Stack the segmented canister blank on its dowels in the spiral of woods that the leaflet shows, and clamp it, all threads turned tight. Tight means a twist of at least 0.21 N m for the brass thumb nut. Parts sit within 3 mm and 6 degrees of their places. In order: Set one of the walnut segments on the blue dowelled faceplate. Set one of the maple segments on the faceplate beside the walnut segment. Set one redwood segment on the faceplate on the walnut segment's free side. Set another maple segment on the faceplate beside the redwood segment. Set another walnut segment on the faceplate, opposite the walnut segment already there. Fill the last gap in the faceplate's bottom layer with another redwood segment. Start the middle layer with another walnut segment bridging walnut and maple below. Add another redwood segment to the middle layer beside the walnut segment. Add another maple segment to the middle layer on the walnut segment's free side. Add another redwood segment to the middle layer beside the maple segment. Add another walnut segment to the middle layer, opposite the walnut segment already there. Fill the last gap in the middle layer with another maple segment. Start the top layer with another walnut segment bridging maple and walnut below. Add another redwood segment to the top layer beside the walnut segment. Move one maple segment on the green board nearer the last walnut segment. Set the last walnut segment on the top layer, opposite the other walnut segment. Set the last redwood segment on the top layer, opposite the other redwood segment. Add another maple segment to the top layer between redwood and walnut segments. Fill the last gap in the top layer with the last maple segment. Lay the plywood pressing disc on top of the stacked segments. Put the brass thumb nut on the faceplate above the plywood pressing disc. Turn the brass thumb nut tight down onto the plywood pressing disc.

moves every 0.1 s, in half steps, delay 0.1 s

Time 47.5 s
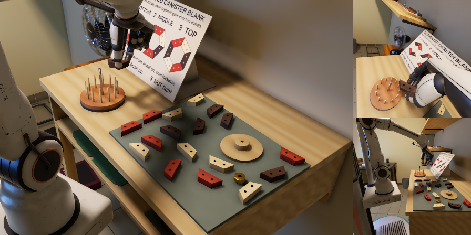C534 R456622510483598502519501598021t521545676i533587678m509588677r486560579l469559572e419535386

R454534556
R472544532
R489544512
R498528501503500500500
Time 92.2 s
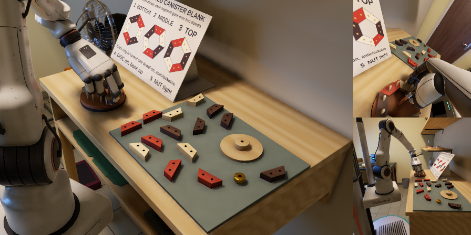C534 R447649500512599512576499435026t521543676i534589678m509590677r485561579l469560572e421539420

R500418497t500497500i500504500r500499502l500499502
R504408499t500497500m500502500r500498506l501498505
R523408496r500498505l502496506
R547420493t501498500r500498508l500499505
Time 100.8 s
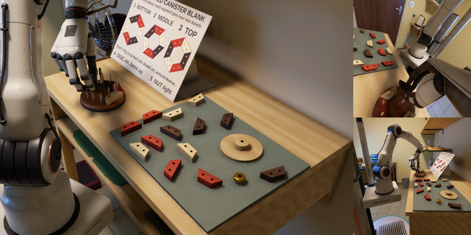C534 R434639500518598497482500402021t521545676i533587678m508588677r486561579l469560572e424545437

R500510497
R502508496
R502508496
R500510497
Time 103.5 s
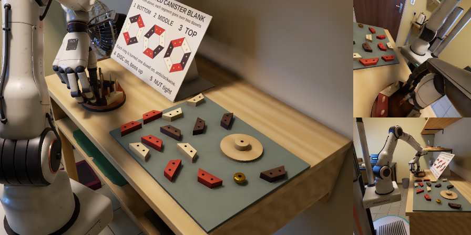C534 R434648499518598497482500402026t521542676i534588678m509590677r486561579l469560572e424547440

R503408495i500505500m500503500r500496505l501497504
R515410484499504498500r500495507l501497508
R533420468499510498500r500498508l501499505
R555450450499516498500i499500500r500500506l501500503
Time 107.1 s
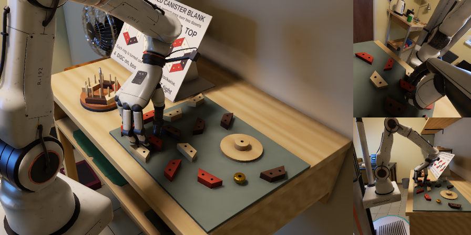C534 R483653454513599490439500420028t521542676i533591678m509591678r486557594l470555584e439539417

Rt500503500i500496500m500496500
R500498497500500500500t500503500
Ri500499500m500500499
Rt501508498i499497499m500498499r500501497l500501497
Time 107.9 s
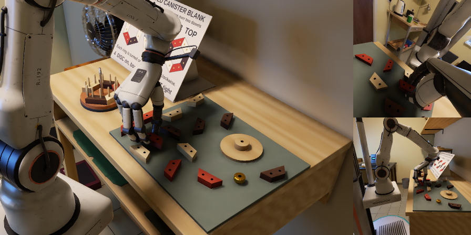C534 R483650453513599490439500420021t521545676i533588678m509588677r486557589l470556580e439539416

R502414499r499500496l500501497
R502416499r499501496l500501497
R500424500t501512497i499493498m500495498r500501496l500501497
R500436500t501511497i499494498r500501496l500501497
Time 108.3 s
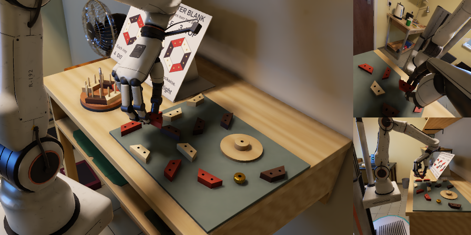C534 R483632453513599491440501420021t521545676i533587678m509588678r486558584l470558576e434537410

R500454500t501510497r500501497l500501497
R502476499t501509497m499496498r499502498
Ri500495498r499502498
Rt501511497
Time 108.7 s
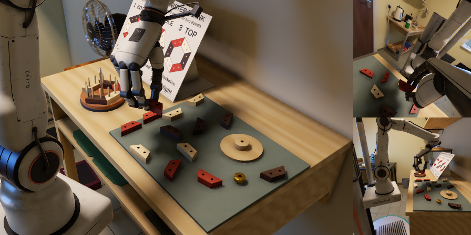C534 R483624453513599491439501420022t521544676i533587678m509587677r486559580l469559573e433536408

Rt501513497i499494498m500495498r500502499
Rt501514496i499493498m500494498
B499505497
B498515491
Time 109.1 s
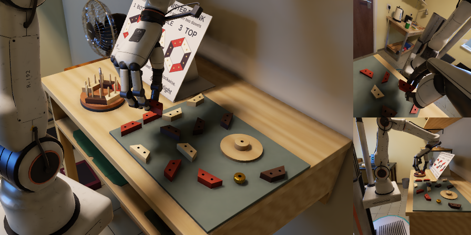C534 R483624453513599490439500421021t521545676i534587678m509588677r486561580l469559572e432536408

B497526485
B496536479
B496544473
B495552469
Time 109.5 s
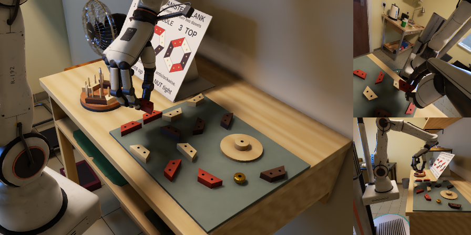C534 R476624455512599490435500424021t521545676i534587678m509588677r486561580l469559572e425536411

B494558466
B494562463
B494566460
B494568459
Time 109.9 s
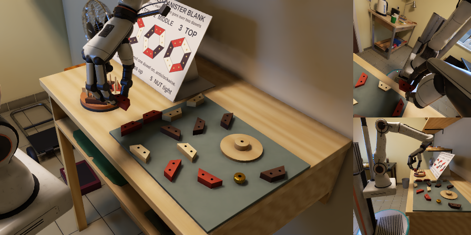C534 R457624460511599488426500432021t521545676i534587678m509588677r486561580l469559572e400536424

B494567460
B494565461
B494560464
B495556466
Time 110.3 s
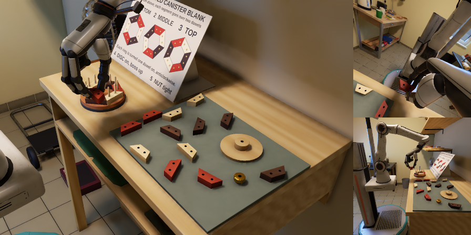C534 R441624468510599487419500441021t521545676i534587678m509588677r486561580l469559572e380536439

B495549471
B496541475
B497531481
B498521487
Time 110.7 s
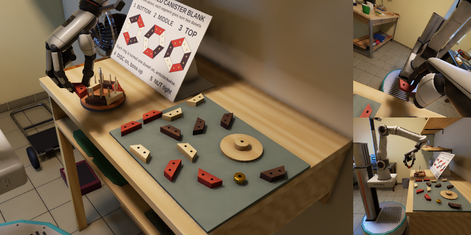C534 R431624473509599486415500447021t521545676i534587678m509588677r486561580l469559572e370536447

B498510493
hold
hold
hold
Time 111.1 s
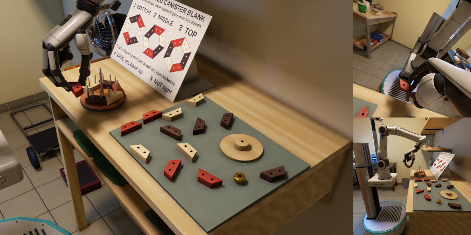C534 R429624474509599486414500449021t521545676i534587678m509588677r486561580l469559572e366536451

hold
R498476507
R499458520500502500500
R497466548500508500500
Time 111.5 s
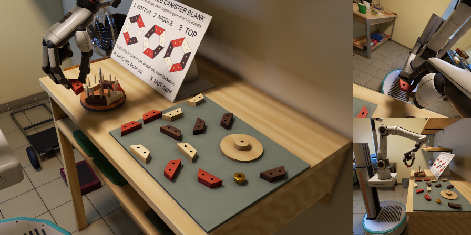C534 R429621475509599486414500449021t521545676i534587678m509588677r486561580l469559572e366536451

R493488575498512501500
R492506592498512501500
R492516594500512500500
R492520594500512500500t502513497m500493497
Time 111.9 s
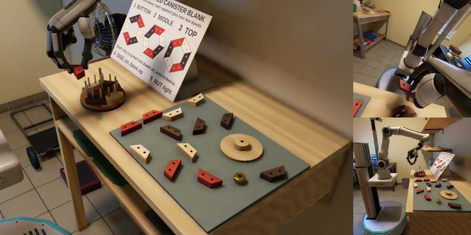C534 R428619494507598484410499457021t521545676i534587678m509588677r486561580l469559572e373539459

R491524590502512499500
R494536572503510500500
R495548549503506500500
R497548527
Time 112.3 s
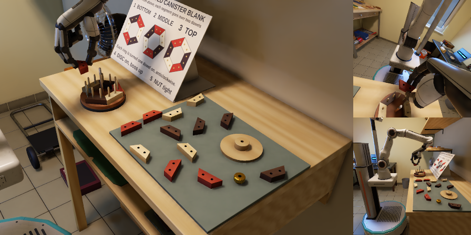C534 R427627510505598482407498464021t522545676i534587678m509587677r486561580l469559572e380543469

R497538508504502499500
R497522500
hold
hold
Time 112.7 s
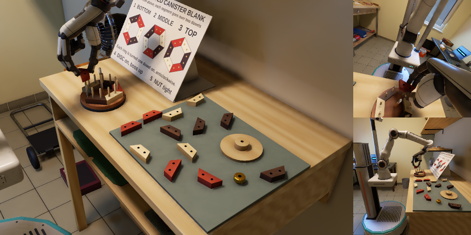C534 R426633511505598483406499465021t522545676i534587678m509587677r486561580l469559572e381544470

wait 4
R500498497
hold
hold
hold
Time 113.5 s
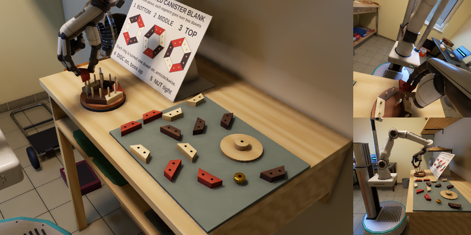C534 R427633511505599484406499465021t522545676i534587678m509587677r486561580l469559572e381544469

R499502496
R499506496
R499506496
R499508496503498500500
R500508494
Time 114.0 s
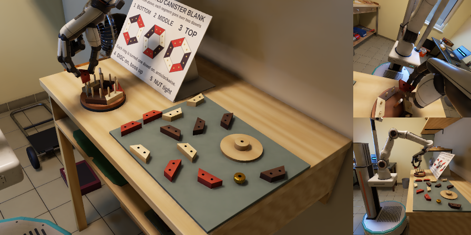C534 R426634511505599484406499465021t522545676i534587678m509587677r486561580l469559572e381544469

R500508494
R499508496
R499508496
R499506496502500499500
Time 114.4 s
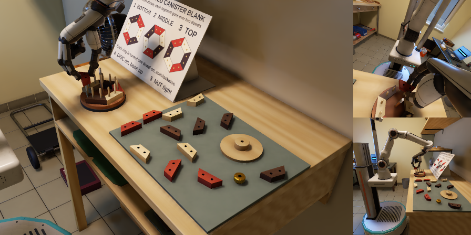C534 R427636511505599485407500464021t522545676i534587678m509587677r486561580l469559572e381544469

R499508496
R499508498
R499510498
R499510498
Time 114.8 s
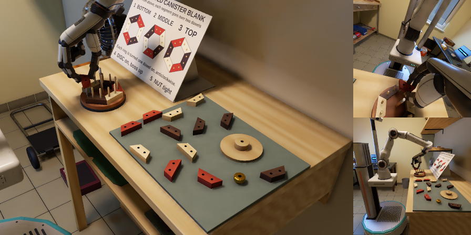C534 R427638510506599485407500464021t522545676i534587678m509587677r486561580l469559572e381544469

R499508498
R499508498
R499508498
R499510498
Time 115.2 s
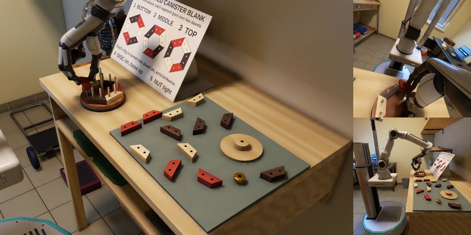C534 R426640510506599485407500464021t522545676i534587678m509587677r486561580l469559572e381544470

R499510498
R497508497
R497508497
R499510498
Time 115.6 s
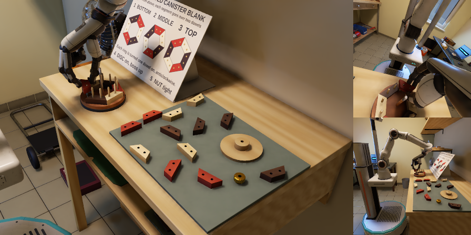C534 R426643510506599485407500464021t522545676i534587678m509587677r486561580l469559572e382544470

R499510498
R497510497
R497508497
R499510498
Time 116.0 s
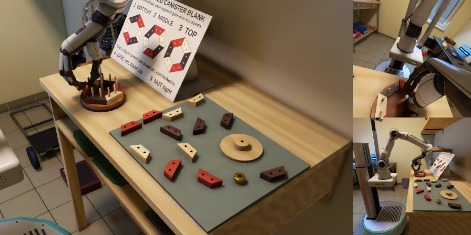C534 R426645510506599485407500464021t522544676i534587678m509587677r486561580l469559572e382545470

R499510498
R499508498
R499508498
R499510498
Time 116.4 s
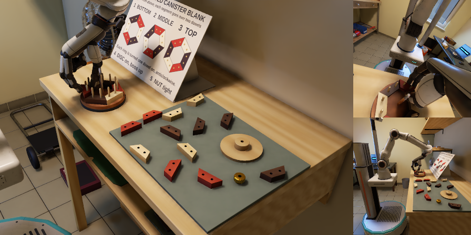C534 R426647510506599485407500464021t522544676i534587678m509587677r486561580l469559572e383545471

R499510498m499495498
R497508497
R497508497
R499508498
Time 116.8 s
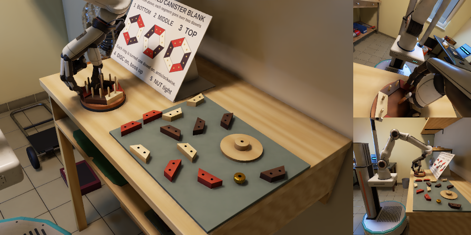C534 R426650510506599485407500464021t522544676i534587678m508587677r486561580l469559572e383546472

hold
hold
R499498498
hold
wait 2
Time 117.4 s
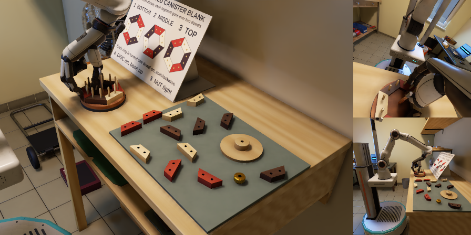C534 R426651510506599486407500464021t522544676i534587678m508587677r486561580l469559572e384546472

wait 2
Rt500508498i499497499m500497499
R497498497t500501500i500499500m500499500
R497496497t500499500i500501500m500501500
R499490498t500499500i500502500m500502500
R499468498t500499500i500503500m500503500
R500442497t500498500i500503500m500503500
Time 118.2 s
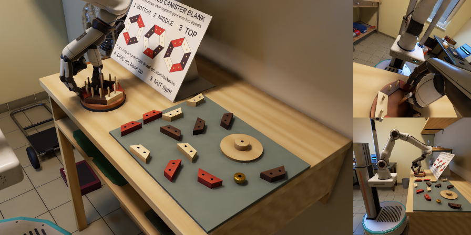C534 R426649510506599485407500464026t522542677i534589678m509589677r486561580l469559572e383545471

R500416497t500497500i500504500m500504500r500499502l500499502
R505406496r500496505l500498505
R519410486498496501500i500503500m500503500r500497509l501496506
R542426472498492501500t500499500r500500506l501498507
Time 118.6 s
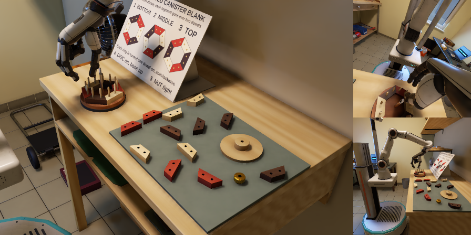C534 R426633510506599486407501464032t522539677i534593678m509593677r486559582l469558575e380543468

R565454456497486500500r500500504
R580482446497482500500m500500501r500500503l501500505
R588502442497480500500r500500503l501500503
R588510440497480500500r500500503l501500502
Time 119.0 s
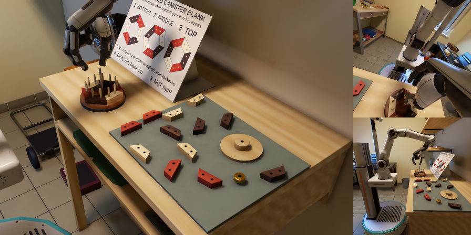C534 R439623502507599487411500455035t522539677i534594678m509595678r486558590l469556582e383544466

R588518440496480498500r500500502
R586524441497482497500r500499502l500500501
R586530441497480497500
R585532442499480498500
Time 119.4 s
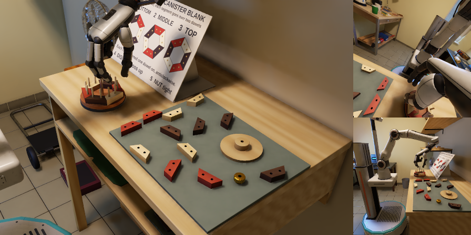C534 R458626490508599488418499443034t522539677i534594678m509594678r486558593l470556584e391547467

R585534442500480497500
R585534442499480496500
R583532443499480496500
R583532443499480496500
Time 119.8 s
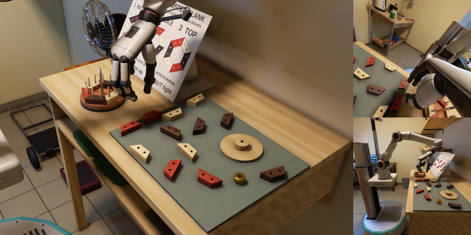C534 R476634478510599489427499432034t522539677i534594678m509594678r486557593l469556585e400552466

R576534447500482497500
R566536454500484497500
R545538469499488496500
R522536483
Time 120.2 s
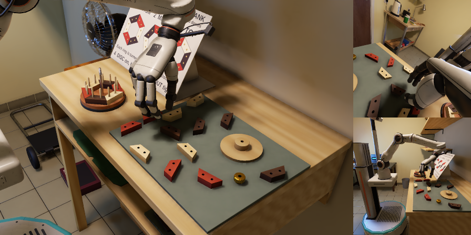C534 R492641467511599490436500423034t522539677i534594678m509594678r486557593l469556585e408558465

R509522492
hold
hold
R500498500500498500500
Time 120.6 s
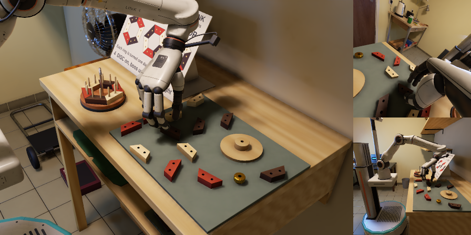C534 R496646464513599490438500422034t522539677i534594678m509594678r486557593l470556585e410560465

R500500500
hold
hold
hold
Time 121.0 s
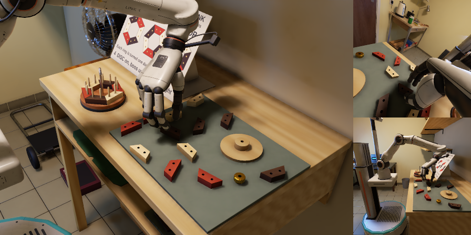C534 R496647464513599490439500421034t522539677i534594678m509594678r486557593l470556585e410560465

R497498500
R496498501
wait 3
R498506501
R497516503
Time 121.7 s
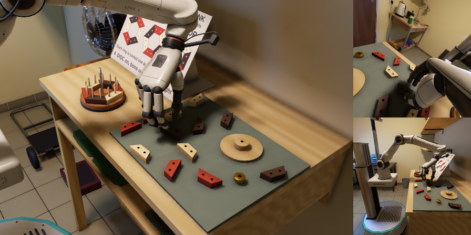C534 R496647465513599490439500421034t522539677i534594678m509594678r486557593l470556585e410560465

R497524503
R497526500t500503500i500498501m500497500
R499522498t500506500i500496501m500494500
R497514500i500495500
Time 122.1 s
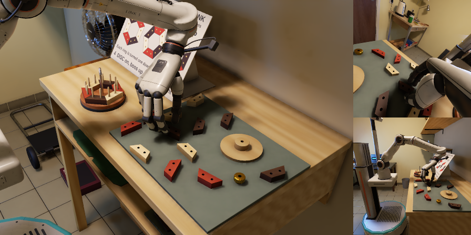C534 R496651465513599490439500421033t522539677i534594678m509594678r486557593l470556585e411561465

Rt500505500i500494500m500495500
R499500498t500503499i499496499m500498499
Rt500508497i499495498m500496497r500500497l501500497
Rt501513496i499494498m500495497r500500496l501501496
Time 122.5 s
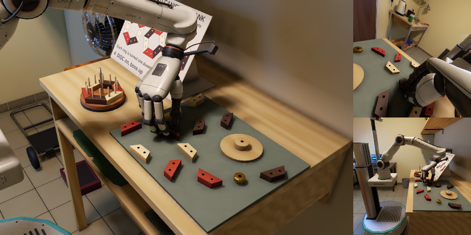C534 R495653465513599490439500421023t522544677i534588679m509588678r486557593l470556585e411561466

R497494500r500500496
R496468501t501513496i499494498m500494498r500500496l501501496
R493442504500496500500i499493498r500500496
R473426515500486500500t501513497r500501496l501501497
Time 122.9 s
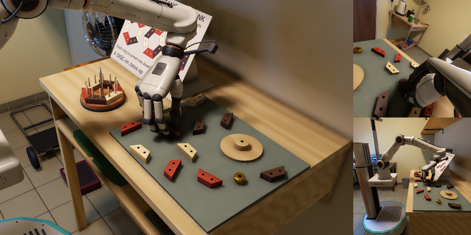C534 R495651465513599490439500421021t522545676i534588678m509588677r486557589l470557580e411560465

R453426525500474500500r500501496l500501497
R437438534500468500500
R431450536498466501500r499501496l500501497
R431458539498464501500
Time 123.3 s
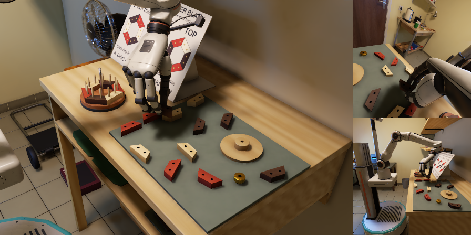C534 R485635472515599493456500410021t522545676i534588678m509588677r486558583l470558576e393547463

R432458538498464501500r499501497l500501497
R431460536498464501500
R431464536498464501500t501512497r500502499
R431470536500464500500
